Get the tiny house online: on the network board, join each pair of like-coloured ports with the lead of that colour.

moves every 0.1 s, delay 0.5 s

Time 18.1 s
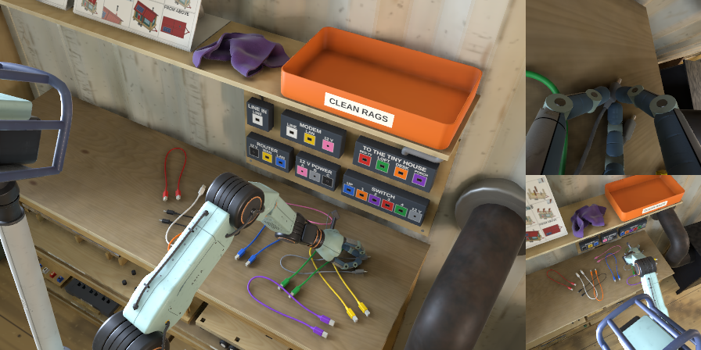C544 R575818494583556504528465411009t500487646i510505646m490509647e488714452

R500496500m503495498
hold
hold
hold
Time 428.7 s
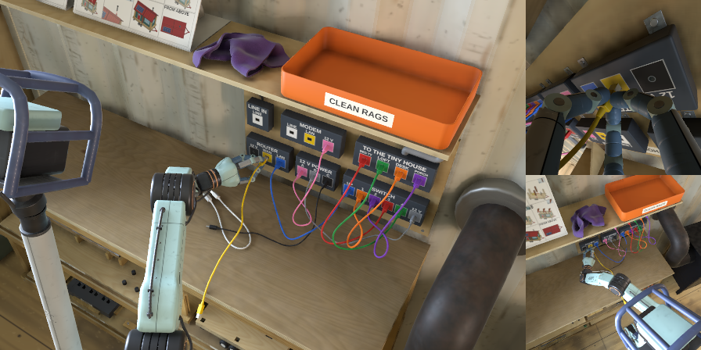C544 R500787565586501550478411540004t500487645i504502642m489507646e451728470

R500501500t499510495i497497498m512490492
R501500500t499511495
R502499499501499500500t499511495m512490492
R502499500t499511495
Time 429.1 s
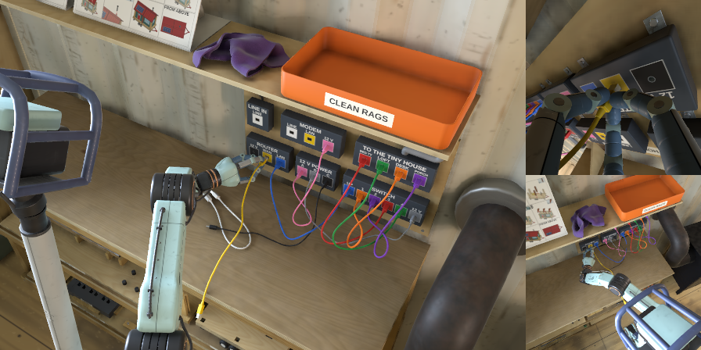C544 R500787565586501550478411540004t500487646i504502642m489506646e451728470

R503500501t499509496i499499499m510491493
R502500502t499507497i501500501m509492495
hold
R502500502t499509496i499499500m510491494
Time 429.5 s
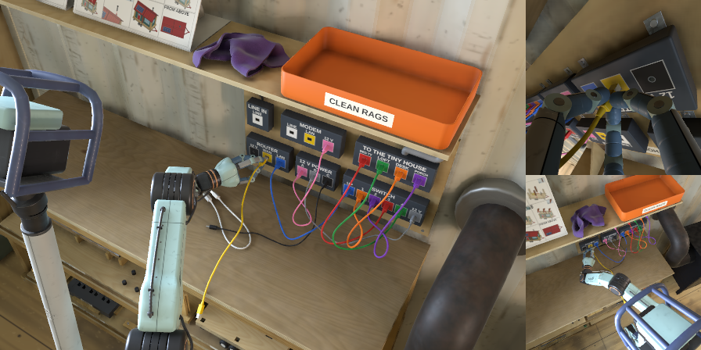C544 R500787565586501550478411540004t500487646i504502642m489507646e450727470

Rt499510495i497498498m511490493
R502500502t499511494i496497497m512489492
R502500503t499511494
R503500503t499510495
